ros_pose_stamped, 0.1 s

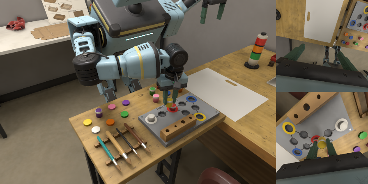R 520 -89 81, -1 -1 -100, -34 -94 2, 28. L 367 285 316, 0 0 -100, 0 -100 0, 110. Base. Camera 990 -563 610, -67 45 -59, 56 83 0
right_pose: {position: {x: 0.5202, y: -0.0885, z: 0.0814}, orientation: {x: 0.985, y: -0.172, z: -0.005, w: 0.007}}
right_gripper: {position: 0.0284}
left_pose: {position: {x: 0.3666, y: 0.2849, z: 0.3162}, orientation: {x: -1.000, y: -0.001, z: 0.000, w: 0.000}}
left_gripper: {position: 0.1100}
base: {forward: 0.0000, left: 0.0000, turn_left: 0.000}

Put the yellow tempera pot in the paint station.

right_pose: {position: {x: 0.5596, y: -0.0523, z: 0.0825}, orientation: {x: 0.985, y: -0.172, z: 0.000, w: 0.006}}
right_gripper: {position: 0.0001}
left_pose: {position: {x: 0.3667, y: 0.2849, z: 0.3159}, orientation: {x: -1.000, y: -0.001, z: 0.000, w: 0.000}}
base: {forward: -0.0001, left: -0.0001, turn_left: 0.000}
